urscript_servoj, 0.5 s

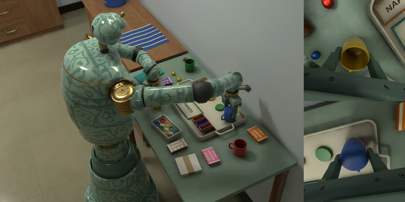R joints 108 32 -126 70 -92 75 11, 596 -271 859, 0 0 -100, -1 -100 0, 60. L joints 63 14 -79 123 113 -140 9, 305 13 853, 0 0 -100, 58 -82 0, 60. Torso joints 285. Base. Camera -180 -1286 2110, 25 70 -67, 90 -42 -10
servoj([1.8819, 0.5503, -2.1964, 1.2205, -1.6065, 1.3072, 0.1933]) # right
rq_move(116) # right
servoj([1.0920, 0.2460, -1.3813, 2.1467, 1.9753, -2.4406, 0.1602]) # left
rq_move(116) # left
set_torso([0.285])
set_base([0.000, 0.000, 0.0000])

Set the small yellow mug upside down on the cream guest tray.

servoj([1.8803, 0.5492, -2.1960, 1.2172, -1.6054, 1.3075, 0.1910]) # right
rq_move(79) # right
servoj([1.0959, 0.2436, -1.3839, 2.1482, 1.9784, -2.4397, 0.1659]) # left
rq_move(136) # left
set_base([0.000, 0.000, 0.0001])
